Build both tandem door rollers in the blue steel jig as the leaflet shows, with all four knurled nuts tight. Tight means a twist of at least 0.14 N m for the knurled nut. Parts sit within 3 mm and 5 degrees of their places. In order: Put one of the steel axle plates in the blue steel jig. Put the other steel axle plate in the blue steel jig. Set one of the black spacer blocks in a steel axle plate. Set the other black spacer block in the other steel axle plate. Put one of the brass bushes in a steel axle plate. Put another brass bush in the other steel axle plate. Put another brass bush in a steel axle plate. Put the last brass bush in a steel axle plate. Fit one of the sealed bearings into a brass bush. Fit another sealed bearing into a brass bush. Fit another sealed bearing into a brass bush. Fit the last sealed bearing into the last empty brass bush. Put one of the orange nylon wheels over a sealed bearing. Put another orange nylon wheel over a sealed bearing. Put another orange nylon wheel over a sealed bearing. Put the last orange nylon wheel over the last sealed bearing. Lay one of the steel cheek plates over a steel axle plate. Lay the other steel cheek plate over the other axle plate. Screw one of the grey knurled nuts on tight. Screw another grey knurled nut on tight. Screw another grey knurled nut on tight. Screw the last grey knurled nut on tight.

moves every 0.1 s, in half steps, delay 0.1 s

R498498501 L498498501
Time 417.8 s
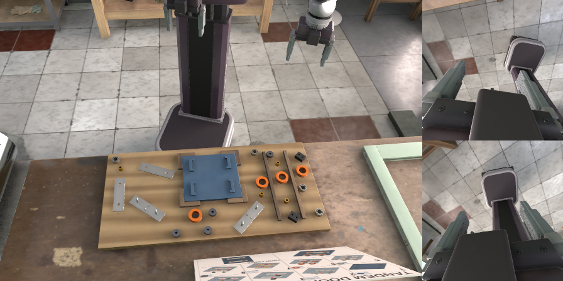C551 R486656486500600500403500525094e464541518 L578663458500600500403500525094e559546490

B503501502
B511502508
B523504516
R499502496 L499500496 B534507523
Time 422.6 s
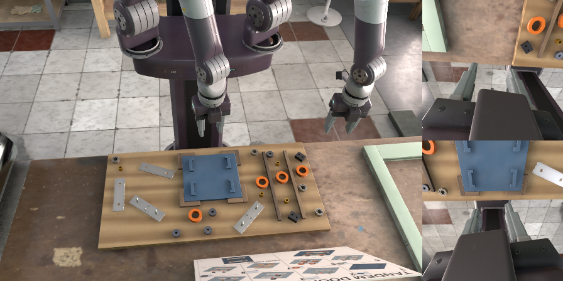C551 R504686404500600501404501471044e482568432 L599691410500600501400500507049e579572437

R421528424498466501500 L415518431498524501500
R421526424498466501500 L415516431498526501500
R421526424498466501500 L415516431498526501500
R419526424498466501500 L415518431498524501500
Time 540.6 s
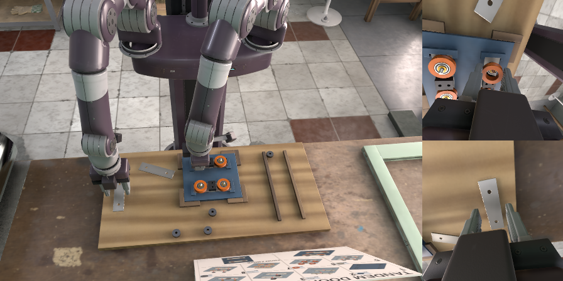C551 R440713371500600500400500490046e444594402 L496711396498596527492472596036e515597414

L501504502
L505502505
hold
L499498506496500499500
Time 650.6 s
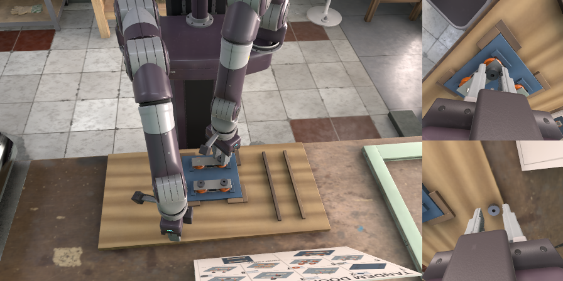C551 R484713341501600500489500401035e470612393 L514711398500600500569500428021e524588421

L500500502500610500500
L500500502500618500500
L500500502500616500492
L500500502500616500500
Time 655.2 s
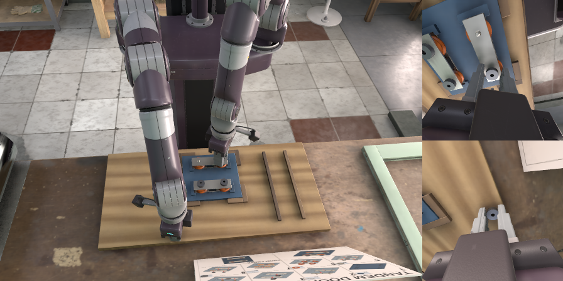C551 R484717341501600501489501401021e470615393 L514711398500600500539500592030e523588421

R510432535500470500500 L554448498500484500500
R517438568500440500500 L587456496500470500515
R524460592500416500500 L604462493500464500500
R527484605500400500500 L609466490500460498500
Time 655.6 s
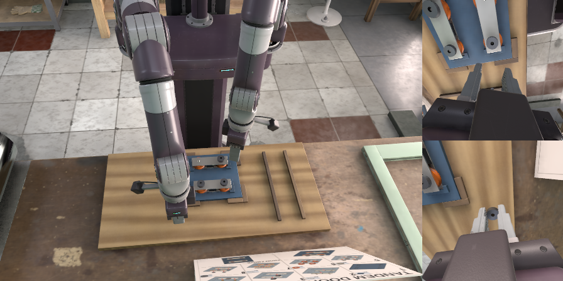C551 R486704350501600499520499402021e471601398 L527700397499600499525501597045e533580424

R528496609502394500500 L607466490500460498500
R528498611502392500500 L603468491500462498500
R527500613502390500500 L585474495500468498500
R528498611502392500500 L563480496501476496500
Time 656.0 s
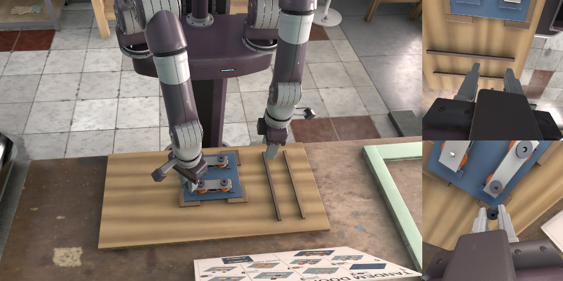C551 R492703374500600500584500445021e476589408 L550693395499600500497500600045e548574427

R525498604502400500500 L533488498501486496500
R520502591502414499500
R512514562502444499500
R506524534500476498500
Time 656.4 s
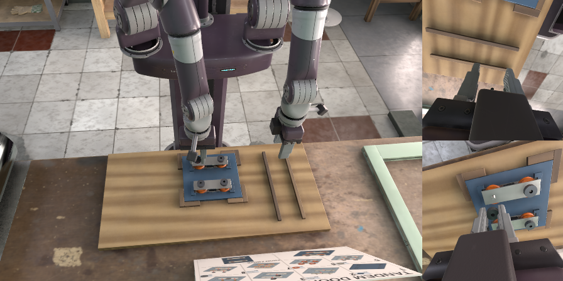C551 R497704394500600500599500511021e481584418 L556692394500600500489500599045e552573428

R502520517
R501508506
R500500502500500500500
hold
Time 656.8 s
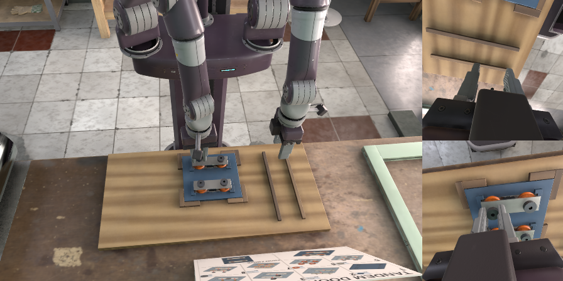C551 R498707397500600500599500516021e484586418 L556692394500600500489500599045e552573428

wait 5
R498500501
hold
hold
hold
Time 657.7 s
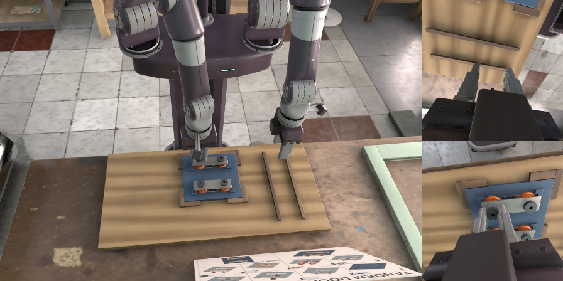C551 R498707397500600500599500516021e484586418 L556692394500600500489500599045e552573428

hold
R498502501
R498504501
R500504502
R500504502
R500504502
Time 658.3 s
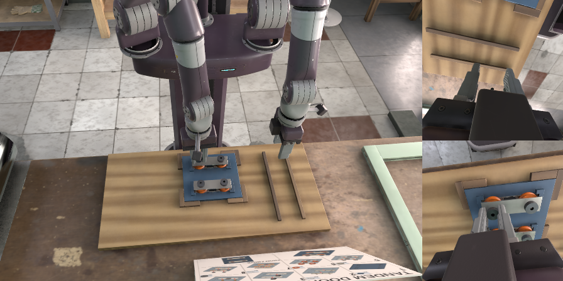C551 R498708397500600500599500516021e484586418 L556692394500600500489500599045e552573428

R498502501
R498500501
hold
hold
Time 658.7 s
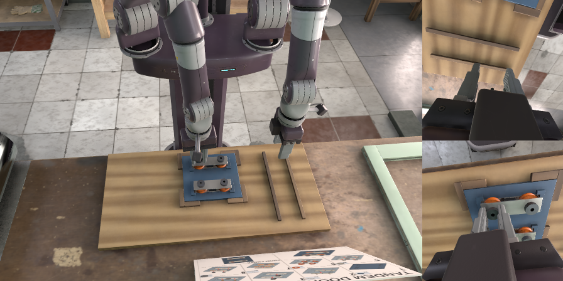C551 R498709397500600500599499516021e484587417 L556692394500600500489500599045e552573428

R498500501500548502500
R497500503500596502500
R497500503500612502500
R498500501500612502500
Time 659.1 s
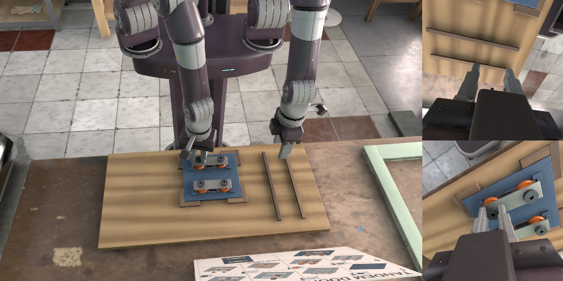C551 R498709397500600500596500471021e484587417 L556692394500600500489500599045e552573428

R497500503500612500500
R497500503500614500500
R497500503502614500500
R497500503502614500500
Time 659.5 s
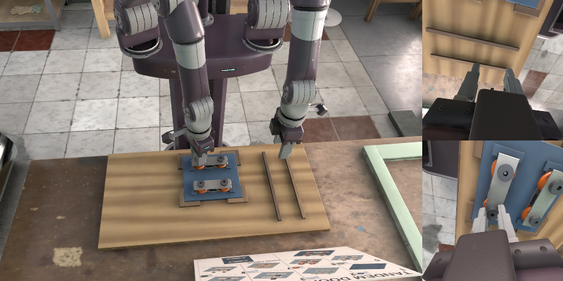C551 R498709397500600500541499409021e484587418 L556692394500600500489500599045e552573428

R497500503500614500500
R497500503500614500500
R497500503502614500500
R497500503502614500500
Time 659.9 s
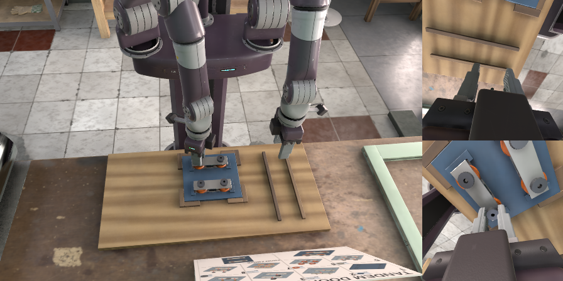C551 R498709397500600499458499409021e484587418 L556692394500600500489500599045e552573428

R497500503502614500500
R499500504502614500500
R499500504500614500500
R499500504500612500500
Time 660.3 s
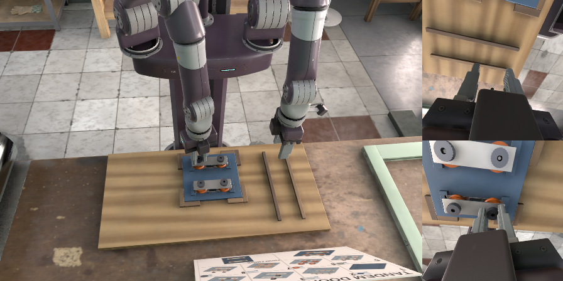C551 R498709397500600500404500473021e484587417 L556692394500600500489500599045e552573428

R499500504500612500500
R499500504500614500500
R499500504500614498500
R499500504500614498500
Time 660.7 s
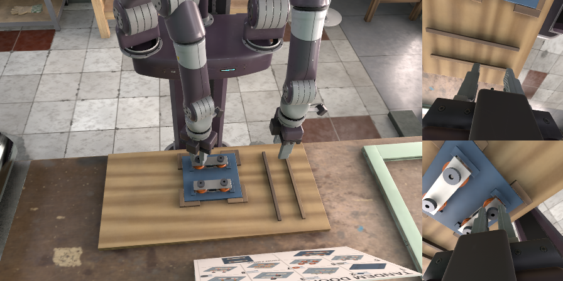C551 R498709397500600499416500555021e484587418 L556692394500600500489500599045e552573428

R500500502500614500500
R500500502502614500500
R500500502500614500500
R500500502500614500500
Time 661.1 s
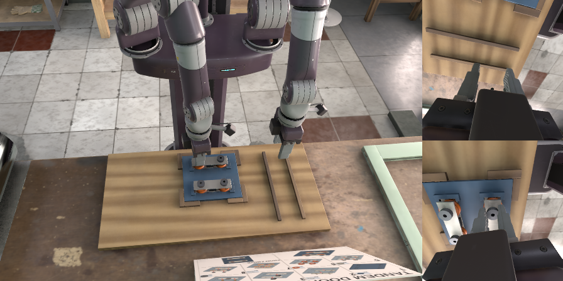C551 R498709397500600500487500599021e484587417 L556692394500600500489500599045e552573428

R500500502500614500500
R500500502500598500510
R500500502500518500507
R500500502500432500500
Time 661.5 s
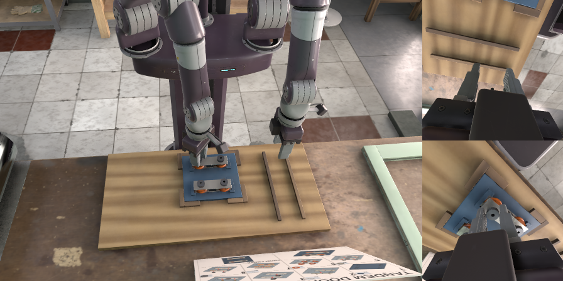C551 R498709397500600500555500583029e484587417 L556692394500600500489500599045e552573428

R500498502500390500500
R500498502500384500500
R500498502500384498500
R498500501500384498500
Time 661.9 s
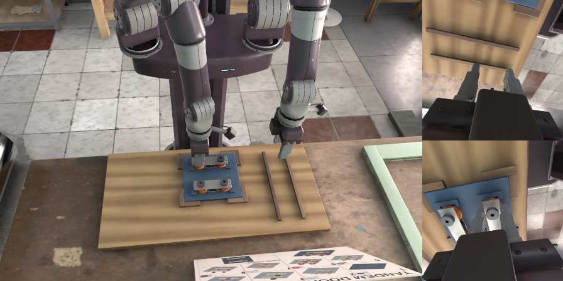C551 R498709397500600500480500598028e485587417 L556692394500600500489500599045e552573428

R498500501500384500500
R498498501500384500500
R500498502500384500500
R498498501500384500500
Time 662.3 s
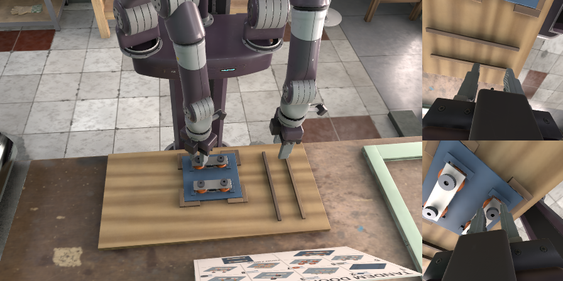C551 R498709397500600500412500548028e484587417 L556692394500600500489500599045e552573428

R498498501500384500500
R498498501500384498500
R500498502500384498500
R500500502500384500500
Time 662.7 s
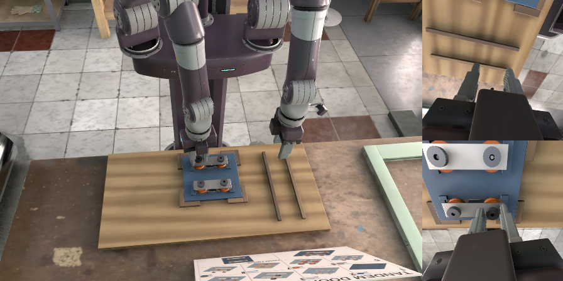C551 R498709397500600500407501463028e484587417 L556692394500600500489500599045e552573428

R500500502498384500500
R498498501498384500500
R498498501500384500500
R500498502500384500500
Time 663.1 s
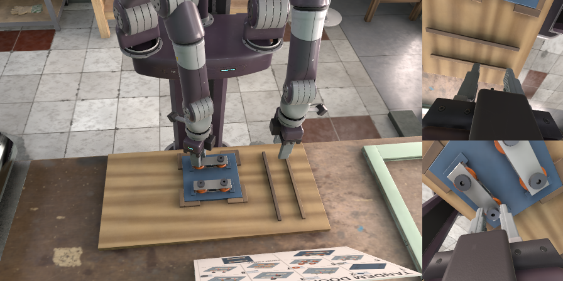C551 R498709397500600500469500405028e484587417 L556692394500600500489500599045e552573428

R500498500500384500500
R500498500498384500500
R498500501498384500500
R498498501500384500500
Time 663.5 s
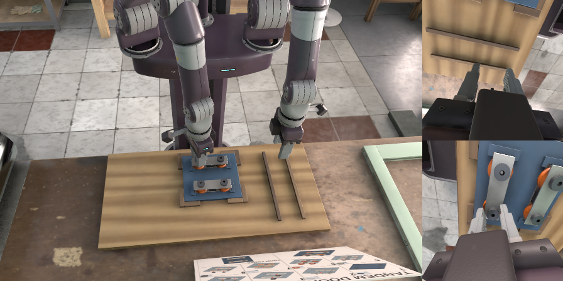C551 R498709397500600500553500415028e484587418 L556692394500600500489500599045e552573428

R500498502500384500500
R500498502500384500500
R500500502500384500500
R500500502500400498486
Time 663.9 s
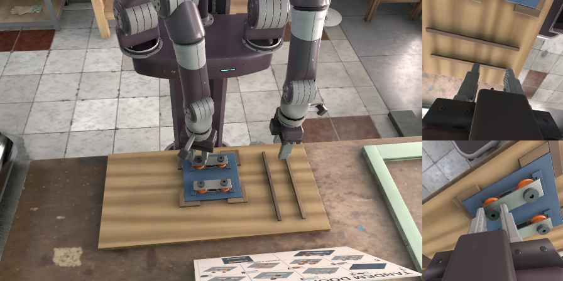C551 R498709397500600500599500487028e484587418 L556692394500600500489500599045e552573428

R500498502500482498500
R498498501498568500500
R498498501498610500500
R498498501500618500500
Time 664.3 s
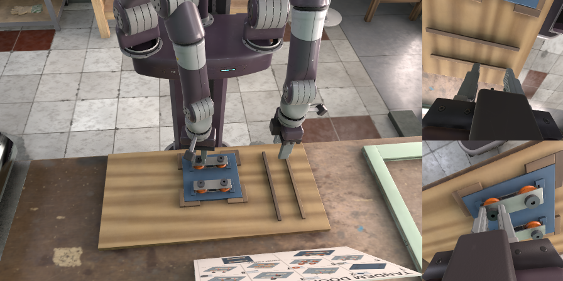C551 R498710397500600500598500482021e484588418 L556692394500600500489500599045e552573428

R498498501502616500492
R498498501500616500500
R498498501500616500500
R498498501500616500500
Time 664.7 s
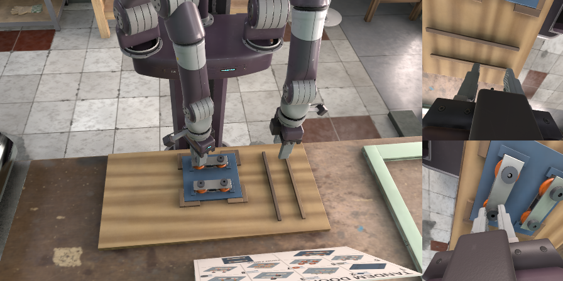C551 R498710397501600500549499413020e484587417 L556692394500600500489500599045e552573428

R497498503502616500500
R497498503502616500500
R497498503500616500500
R497498503500616500500
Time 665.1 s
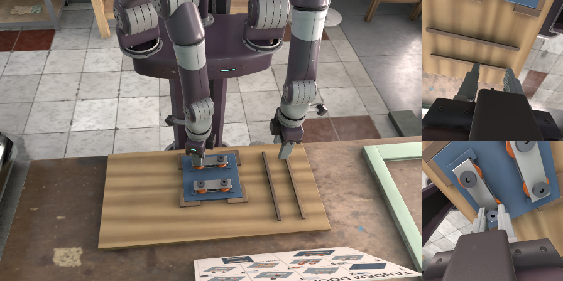C551 R498710397500600500464500407020e484587417 L556692394500600500489500599045e552573428

R497498503502616500500
R497498503502616500500
R497498503502616500500
R499498504500616500500
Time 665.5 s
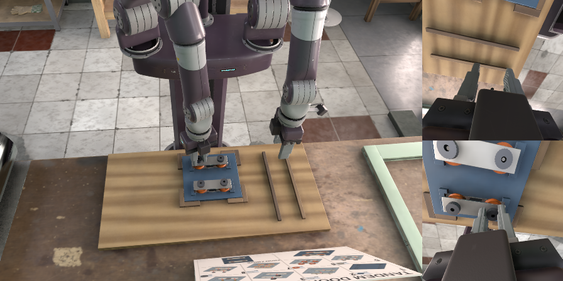C551 R498710397500600500405500468020e484587417 L556692394500600500489500599045e552573428

R499498504500616500500
R499498504500616500500
R499498504502616500500
R499498504500616500500
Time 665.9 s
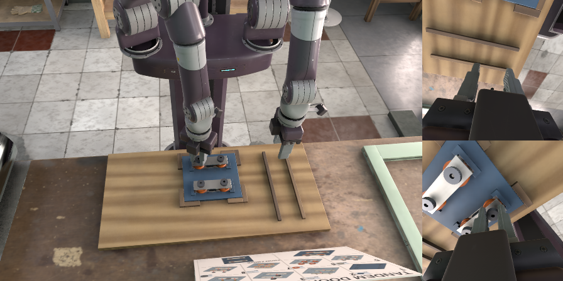C551 R498710397500600500415500552020e485587417 L556692394500600500489500599045e552573428

R499498504500616500500
R499498504500616500500
R499498504500616500500
R499498504500616500500
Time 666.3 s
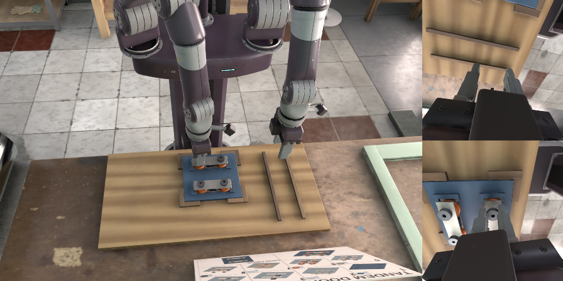C551 R498710397500600500485500599020e484587417 L556692394500600500489500599045e552573428

R500498502500616500500
R500498502500608500500
R500498502500568500500
R500498502500524500500
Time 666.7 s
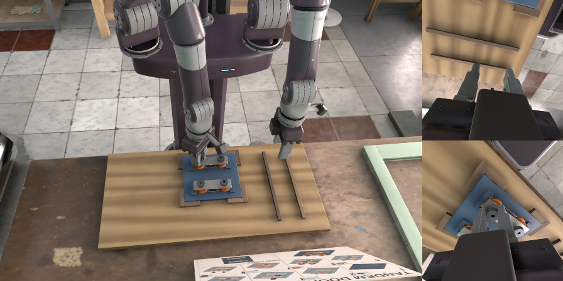C551 R498710397500600500561500579020e484588417 L556692394500600500489500599045e552573428

hold
hold
R500498502500452500510
R500498502500404500508
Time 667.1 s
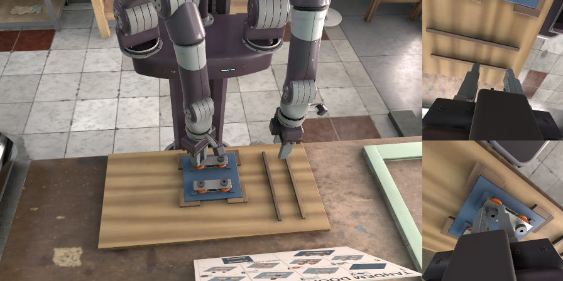C551 R498710397500600500561500579020e484588417 L556692394500600500489500599045e552573428

R500498502500384500500
R498498501500384498500
R498498501500384498500
R498498501500384500500
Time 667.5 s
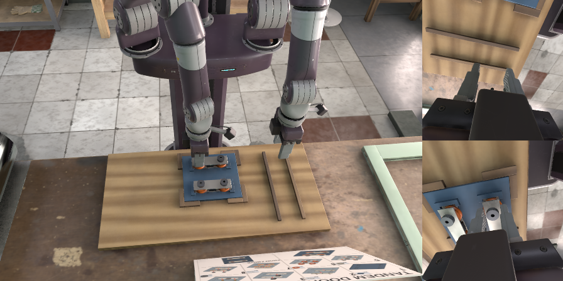C551 R498710397500600500480500598028e484587417 L556692394500600500489500599045e552573428

R500498502500384500500
R500498502500384500500
R500498502500384500500
R500500502500384500500
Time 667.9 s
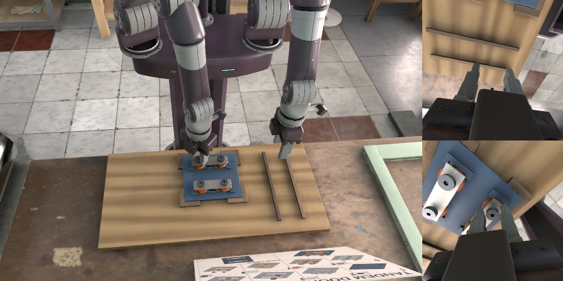C551 R498710397500600500412500547028e484587417 L556692394500600500489500599045e552573428

R498500501500384500500
R498498501500384500500
R500498502500384498500
R500498502500384498500
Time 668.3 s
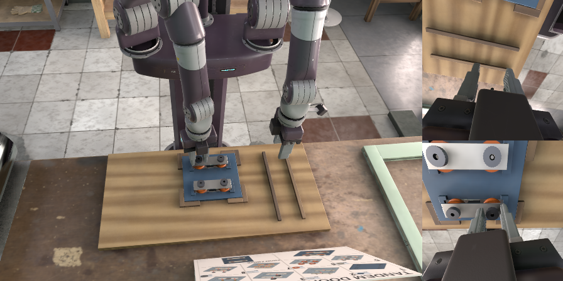C551 R498710397500600500407500463028e484588417 L556692394500600500489500599045e552573428

R498498500500384500500
R498498500498384500500
R500498502498384500500
R500498502500384500500
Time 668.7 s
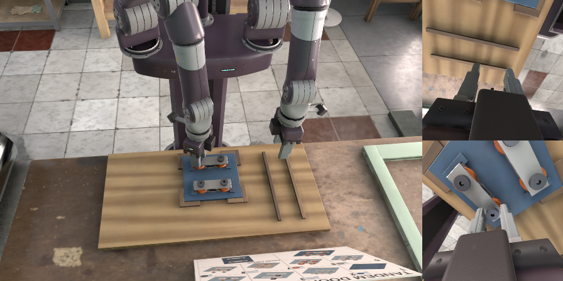C551 R498710397501600500469500405028e484588417 L556692394500600500489500599045e552573428

R500500502500384500500
R498500501500384500500
R498498501498384500500
R500498502498384500500
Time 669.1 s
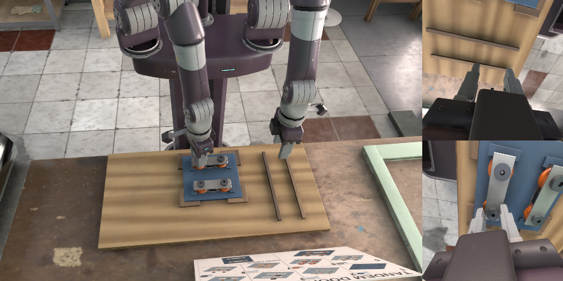C551 R498710397500600500554500416028e484588417 L556692394500600500489500599045e552573428

R500498502500384500500
R500498502500384500500
R498500501500386500500
R498500501500402500485
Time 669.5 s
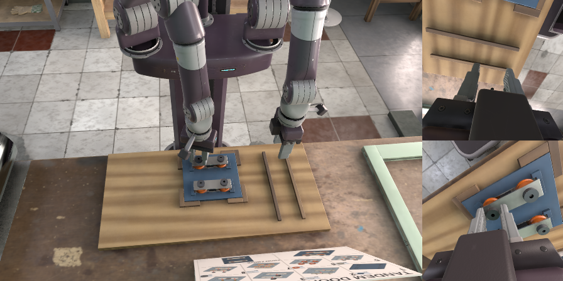C551 R498710397500600500599500487028e484588418 L556692394500600500489500599045e552573428

R500498502500482500500
R500498502500568500500
R499498504500608500500
R497498503498616500500
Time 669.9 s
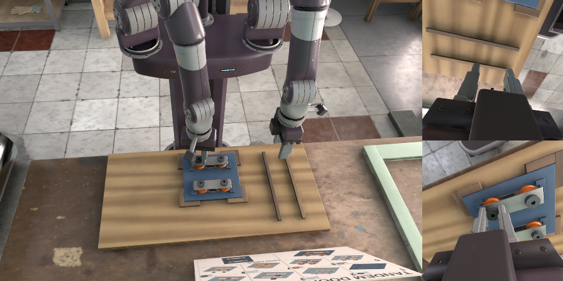C551 R498710397500600500598500482021e484588418 L556692394500600500489500599045e552573428

R497498503500616500492
R500498502500616500500
R500498502500616500500
R500498502500616500500
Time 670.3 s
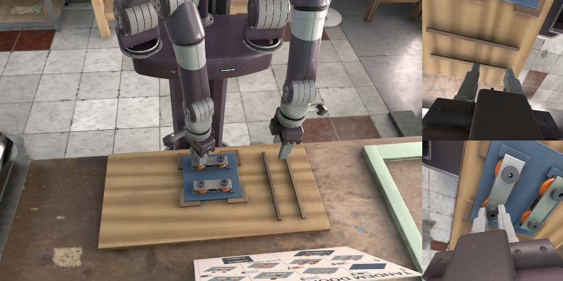C551 R498710397500600500549500413021e484588418 L556692394500600500489500599045e552573428

R500498502502616500500
R500498502502616500500
R500498502500616500500
R500498502500616500500
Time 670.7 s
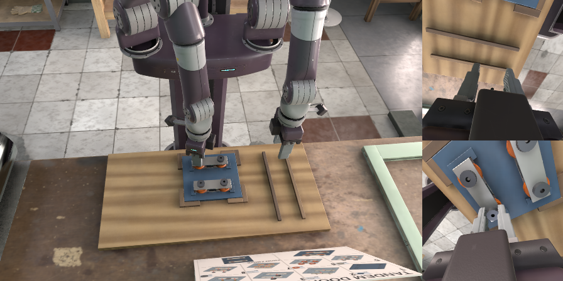C551 R498710397500600500464500407021e484588417 L556692394500600500489500599045e552573428

R500498502500616500500
R498498501500616500500
R498498501500616500500
R500498502500616500500
